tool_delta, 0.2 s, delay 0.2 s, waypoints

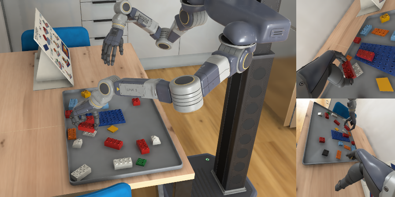R -134 766 1546, 0 100 0, -36 0 -93, 96, tips 15 -12 123, 21 106 124, 4 106 125, -13 107 122, -28 104 102. L -220 845 1118, 0 100 0, 95 0 -32, 58, tips 15 -9 124, 24 -82 125, 6 -82 125, -10 -43 56, -22 -42 50. Base. Camera 907, 1 54 84, 100 -2 0

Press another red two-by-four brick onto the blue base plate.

R500500500500500501500 L557473501500501465485t501476497i499512499m500513497r500500500l500500500 B500500500
